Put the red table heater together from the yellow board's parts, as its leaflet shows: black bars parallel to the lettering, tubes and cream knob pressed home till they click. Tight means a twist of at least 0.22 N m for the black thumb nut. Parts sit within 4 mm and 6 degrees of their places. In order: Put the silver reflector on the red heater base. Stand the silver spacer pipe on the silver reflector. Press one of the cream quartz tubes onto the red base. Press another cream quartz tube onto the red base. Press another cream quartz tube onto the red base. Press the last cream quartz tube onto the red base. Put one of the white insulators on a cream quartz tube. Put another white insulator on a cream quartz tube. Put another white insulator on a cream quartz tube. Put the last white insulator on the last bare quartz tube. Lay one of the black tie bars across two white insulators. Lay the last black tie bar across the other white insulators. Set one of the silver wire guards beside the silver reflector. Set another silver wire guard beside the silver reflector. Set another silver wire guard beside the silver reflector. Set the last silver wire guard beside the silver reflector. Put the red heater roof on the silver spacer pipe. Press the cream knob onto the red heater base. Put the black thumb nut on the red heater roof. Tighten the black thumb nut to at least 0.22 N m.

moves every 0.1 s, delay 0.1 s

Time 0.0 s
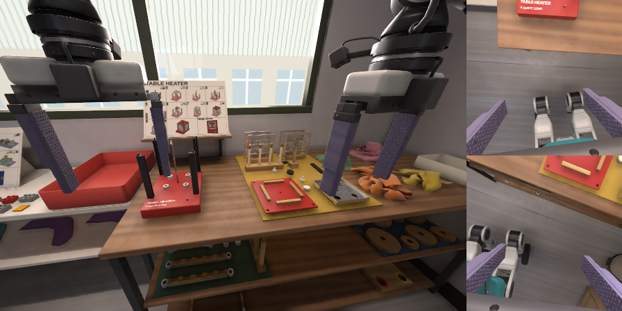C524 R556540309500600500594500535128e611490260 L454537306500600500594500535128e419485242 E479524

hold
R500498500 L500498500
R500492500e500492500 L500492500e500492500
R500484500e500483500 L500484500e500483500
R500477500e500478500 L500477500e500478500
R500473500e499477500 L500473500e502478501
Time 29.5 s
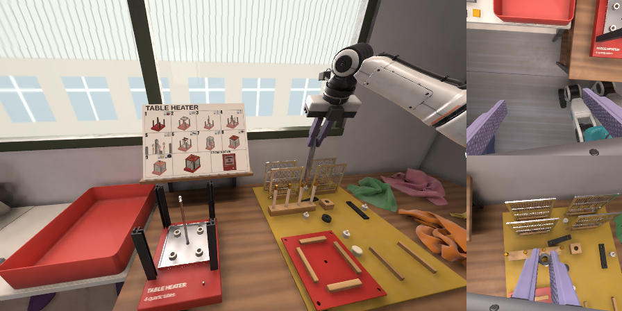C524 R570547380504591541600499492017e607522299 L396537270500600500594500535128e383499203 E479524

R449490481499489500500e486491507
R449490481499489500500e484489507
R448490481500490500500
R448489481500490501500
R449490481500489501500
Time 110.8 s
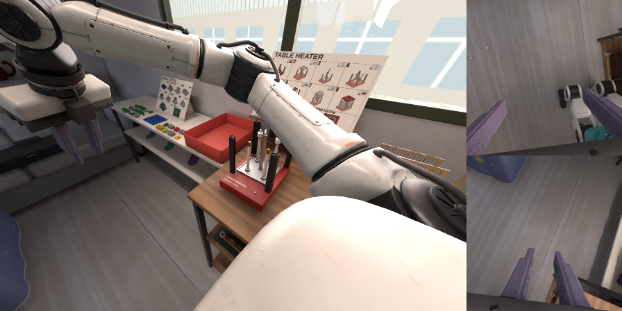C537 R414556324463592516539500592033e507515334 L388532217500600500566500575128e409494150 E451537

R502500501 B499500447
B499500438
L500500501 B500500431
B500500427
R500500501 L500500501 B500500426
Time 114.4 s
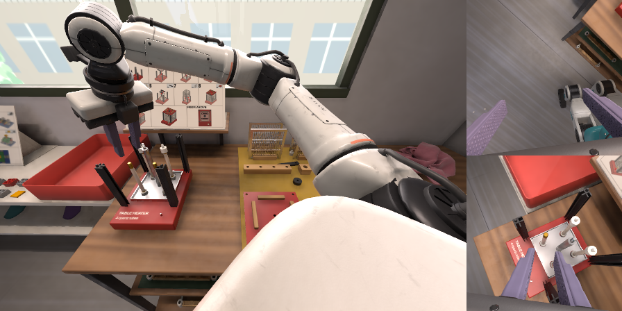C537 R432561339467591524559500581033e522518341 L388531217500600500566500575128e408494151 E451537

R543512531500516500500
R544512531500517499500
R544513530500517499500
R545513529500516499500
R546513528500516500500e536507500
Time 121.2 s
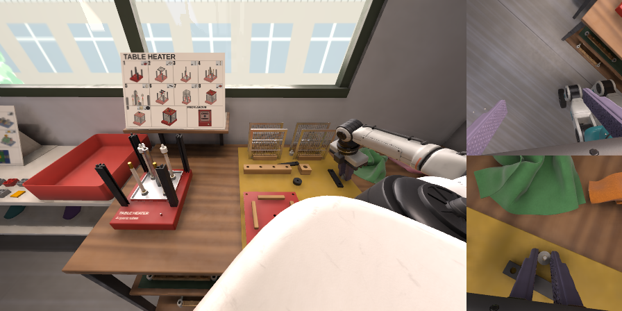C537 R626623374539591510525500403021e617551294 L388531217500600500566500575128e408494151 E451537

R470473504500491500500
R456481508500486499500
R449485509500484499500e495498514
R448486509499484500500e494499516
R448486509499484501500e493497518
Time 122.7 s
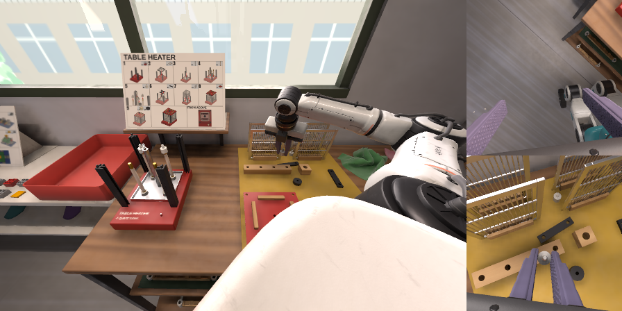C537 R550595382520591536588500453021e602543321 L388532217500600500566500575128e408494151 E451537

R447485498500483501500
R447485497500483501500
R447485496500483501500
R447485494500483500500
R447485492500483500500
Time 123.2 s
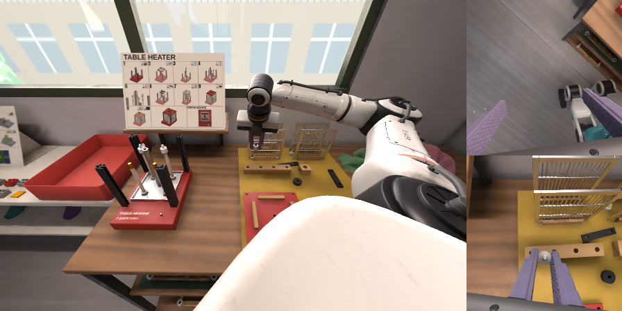C537 R521587381507591540599500483021e588538334 L388532217500600500566500575128e408494151 E451537

R448485490500483501500e468487515
R449485489500483501500e468486513
R449484488500483500500e467487512
R448485488500483500500e467486510
R448485487500483501500e466488508
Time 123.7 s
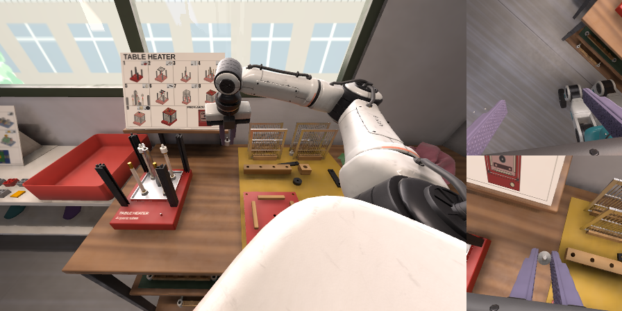C537 R492578375494591540599499516021e570531343 L388531217500600500566500575128e408494151 E451537

R449485486500483501500e465489506
R450486484500484501500
R450485482500484501500
R450485480500483500500
R450485479500483500500
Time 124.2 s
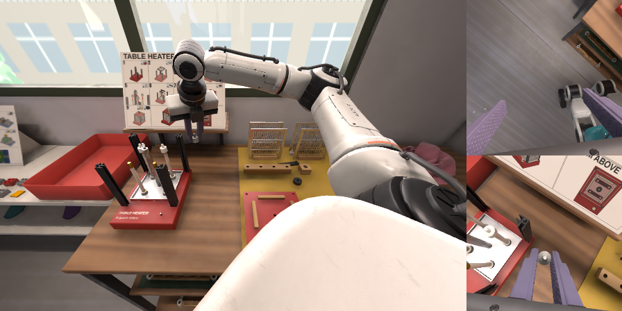C537 R464570367482591536589500545021e550524346 L388531217500600500566500575128e408494151 E451537

R451485479500484501500e464489496
R452486479500484501500e465489494
R451486480501483501500e464491492
R451488479500483501500e462493490
R453497477500484501500
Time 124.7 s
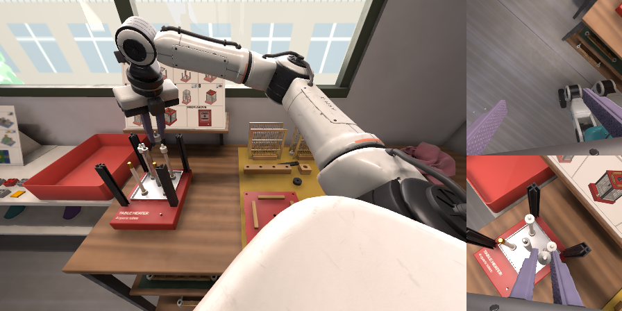C537 R437562356472592529570499571021e529518343 L388531217500600500566500575128e408494151 E451537

R457508476500485501500
R468520482501489501500
R480526489500493501500
R491525495
R497519499500499500500
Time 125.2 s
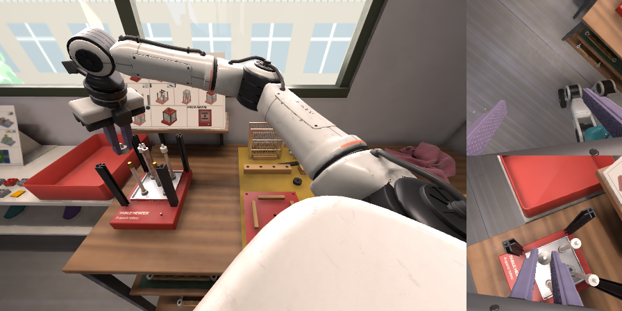C537 R418568345466592521552500585021e514521339 L388531217500600500566500575128e408494151 E451537

R500510501
R501503500
hold
R500500500
R500501500
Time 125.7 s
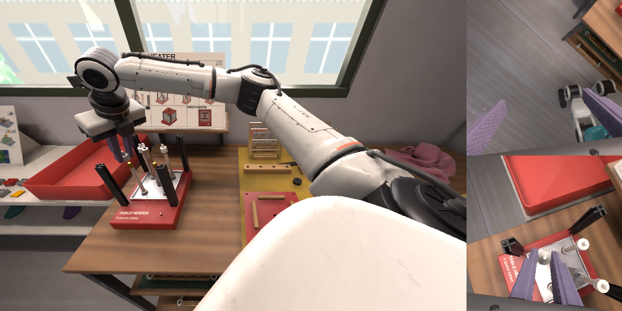C537 R417573345465591521551500586021e514524340 L388531217500600500566500575128e408494151 E451537

R501503499
R503505500
R503507500
R502507500
R501507500e503500501
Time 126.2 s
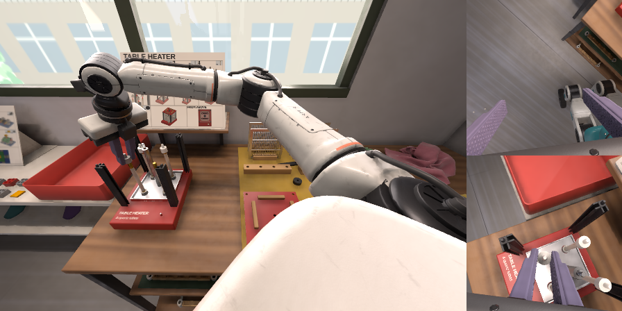C537 R418576345465591521551500586021e515525340 L388531217500600500566500575128e408494151 E451537

R501507500
R500507500500500501500
R500507500
R500505500
hold
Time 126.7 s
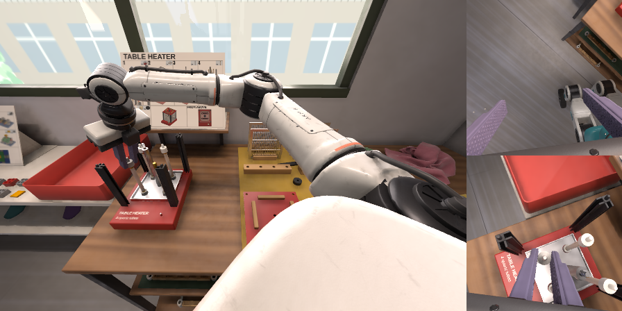C537 R418579345465591521551500586021e516526341 L388531217500600500566500575128e408494151 E451537

hold
R500501500500500500512
hold
hold
hold
hold
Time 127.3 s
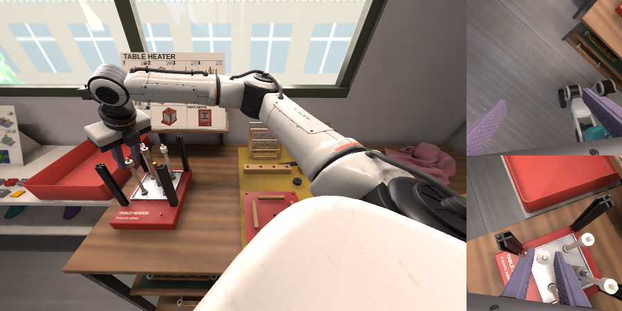C537 R418580345465591521551500586033e516526341 L388531217500600500566500575128e408494151 E451537

hold
R500498500
R500494500
R500482500
R500470500
R500460500
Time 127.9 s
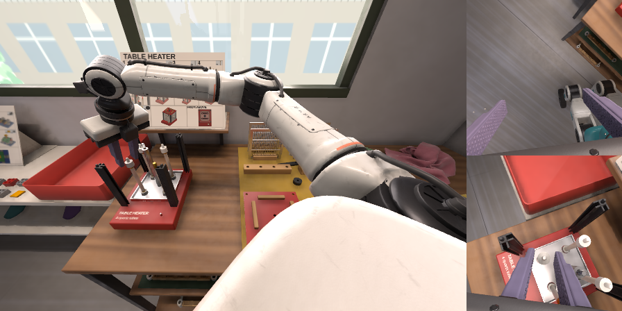C537 R418574345465591521551500586033e516525341 L388531217500600500566500575128e408494151 E451537

R500457500e494477492
R500464500
R500474499
R500487500
hold
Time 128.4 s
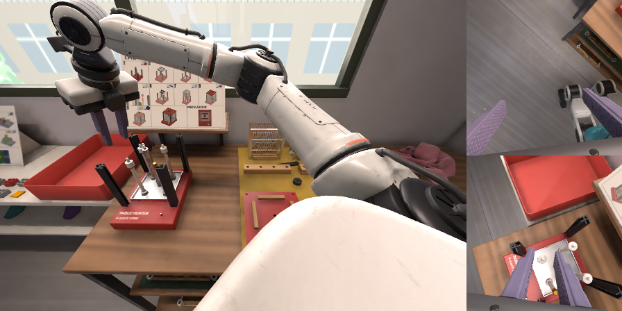C537 R418556345465591521551500586033e514516338 L388531217500600500566500575128e408494151 E451537

hold
R500500500 B500500501
B500500511
B500500528
R499500499 B500500542
R498500498 L499500498 B500500544
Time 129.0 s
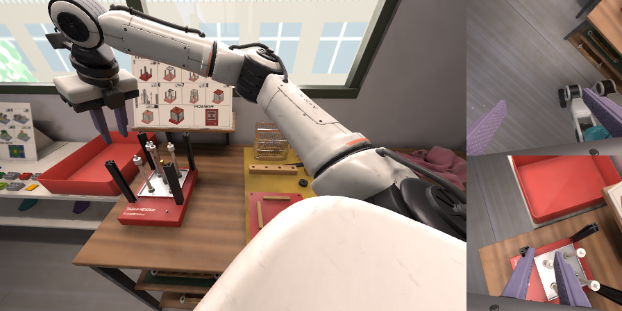C537 R418556345464591521551500586033e516516337 L388531217500600500566500575128e407494153 E451537

L500500499 B500500534
R501500501 B500500516
R502500502 L501500502
hold
hold
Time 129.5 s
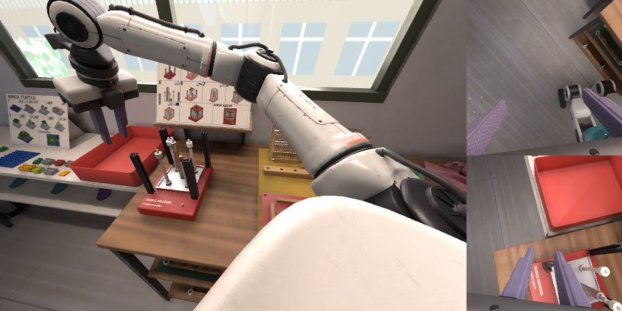C537 R418556345465591521551500586033e513516337 L388531217500600500566500575128e408494151 E451537

hold
R500500500 B500500499
B500500489
B500500475
R501500501 B500500467
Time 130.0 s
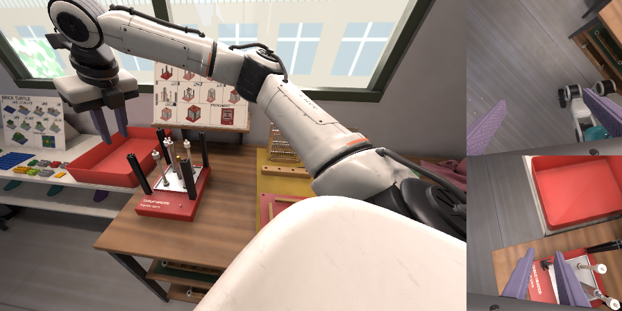C537 R418556345465591521551500586033e513516338 L388532217500600500566500575128e409494150 E451537

L501500502 B500500472
L500500501 B500500486
L499500498
R499500499 L499500498
hold
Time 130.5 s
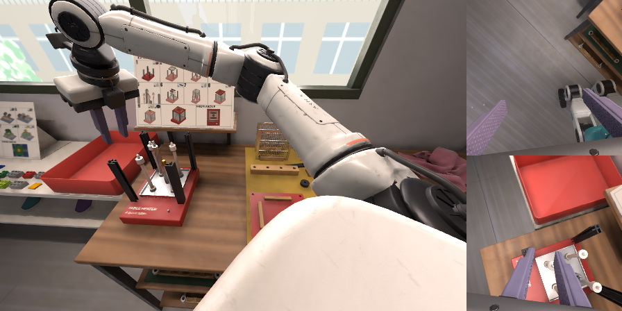C537 R418556345464591521551500586033e514516338 L388532217500600500566500575128e408494151 E451537

hold
R500500500
hold
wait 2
Re502494499
Re504484496
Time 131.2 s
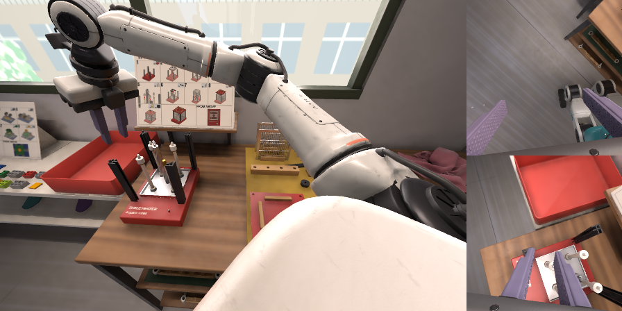C537 R418556345465591521551500586033e514516337 L388531217500600500566500575128e408494151 E451537

Re506478493
Re506477492
R500500500e505477491
Re504477489
Re503478488
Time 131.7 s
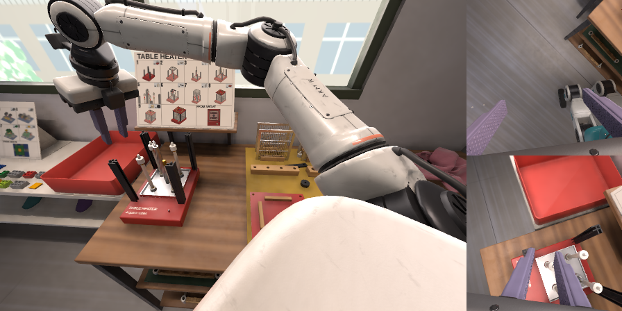C537 R418556345465591521551500586033e516505334 L388532217500600500566500575128e408494151 E451537

Re502479487
Re501479485
Re500480484
Re499485487
hold
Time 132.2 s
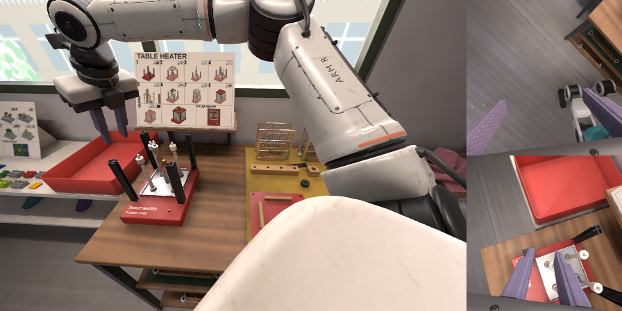C537 R418556345464591521551500586033e517493326 L388531217500600500566500575128e408494151 E451537

hold
R502500501
R509501504499502499500
R519502508499504499500e515504511
R534505514499506498500e526508518
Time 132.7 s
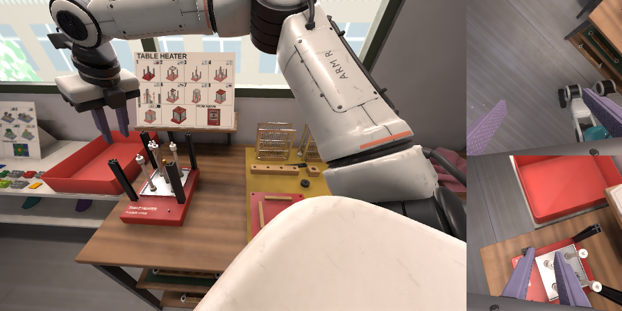C537 R420556346465591521552500585033e518492325 L388531217500600500566500575128e408494151 E451537

R546507520498508497497e534509519
R551506522497509496500e537508515
R552507521497510496500e537512515
R551507521497510496500e536513513
R551507522497510495500e535512509
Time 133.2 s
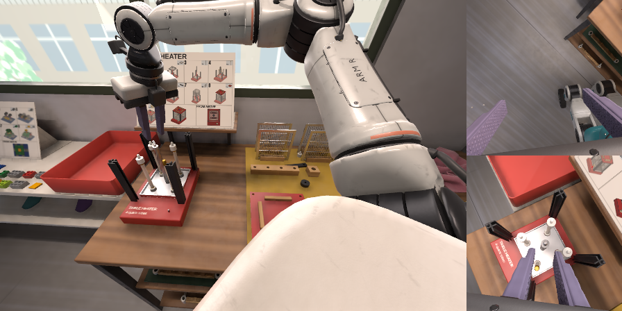C537 R443559355473594522564501576030e537497334 L388532217500600500566500575128e408494151 E451537

R552507522498509495500e534517509
R552507521498509496497
R552507521497510496500
R551507522497510495500e530519504
R551507522497510495500e528521503
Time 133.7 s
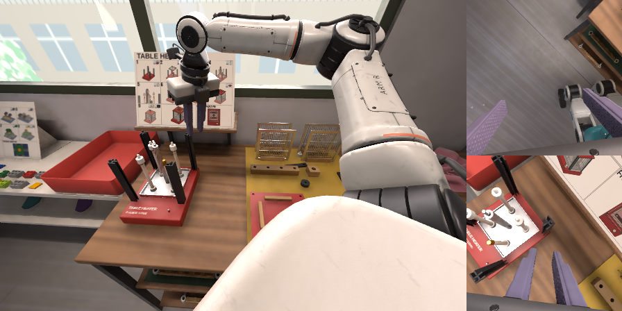C537 R472563367483596521577500564027e557506338 L388531217500600500566500575128e408494151 E451537

R552507522498510496500e528518500
R552506521498510496500
R551507521498510496497
R551507522497509495500
R551507521497509495500
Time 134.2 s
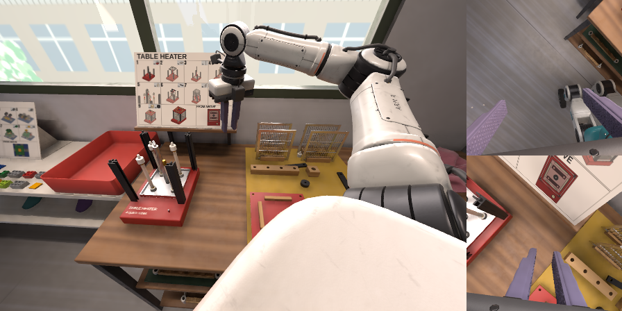C537 R500566379493598519587497548027e573517338 L388531217500600500566500575128e408494151 E451537

R551506521498510496495
R552506521498510496500e516512495
R552506522498510496500
R551506522498509496500
R551506521498509495500
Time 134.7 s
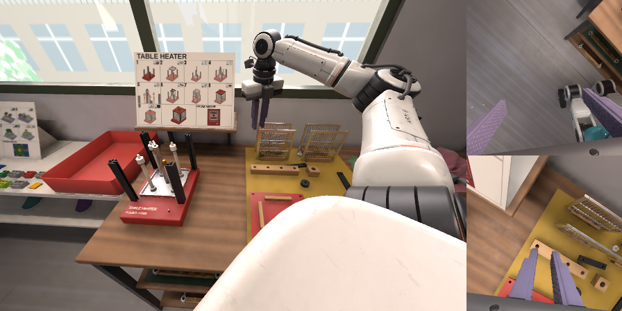C537 R528570390503599514594493532022e582525336 L388531217500600500566500575128e408494151 E451537

R551506521498510495497
R551506521498510496500
R551506521498510496500
R551506521498509495500
R551506522498509495500
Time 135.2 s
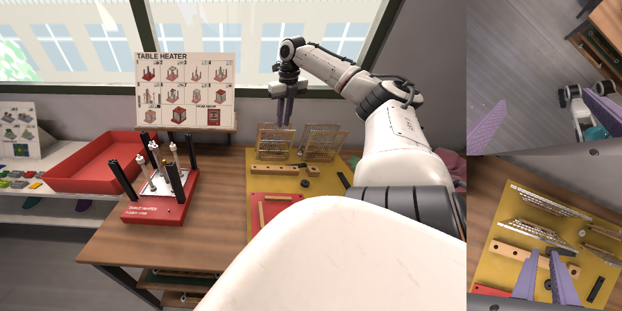C537 R556574401511599507598488515019e585529335 L388531217500600500566500575128e408494151 E451537

R550505522499510496500
R549506521499509496497
R544511520499508496500
R536519517499507496500
R521533512500504497500
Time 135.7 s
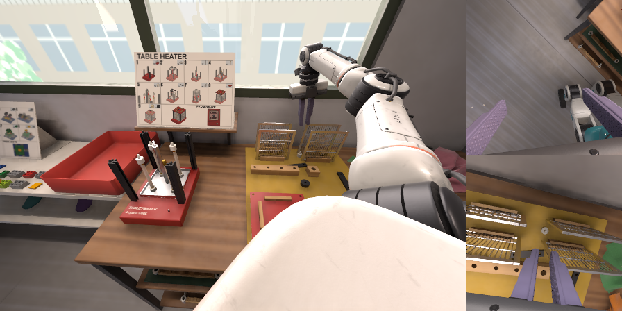C537 R583578412518598500598482499019e578526338 L388531217500600500566500575128e408494151 E451537

R509545507
R503551503
R500548502
R499536501501500500500
R499522501
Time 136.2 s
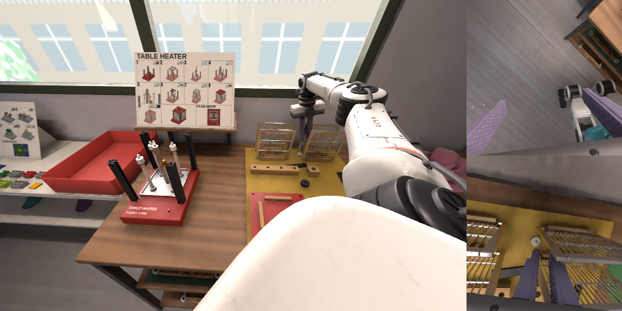C537 R589601414521598498598479495016e576534340 L388531217500600500566500575128e408494151 E451537

R499510501
hold
hold
hold
R504499504
R507500507
